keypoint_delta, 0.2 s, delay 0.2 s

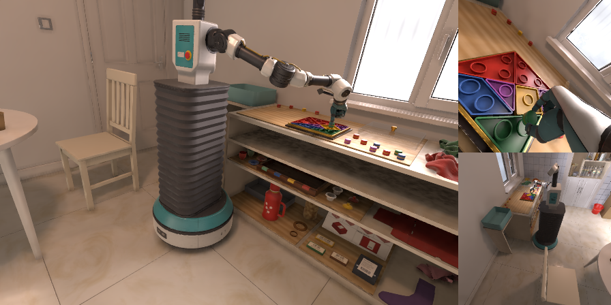R 603 332 1290, 1 100 2, 50 -2 87, 14, tips 15 27 125, 15 68 125, 6 45 64, -10 42 58, -21 41 52. Base. Camera 1215, 3 40 92, 100 -7 0

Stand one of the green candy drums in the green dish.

R507516488508500512495500488t501508498i501493499m500500500r500499500l501500500 B500500500
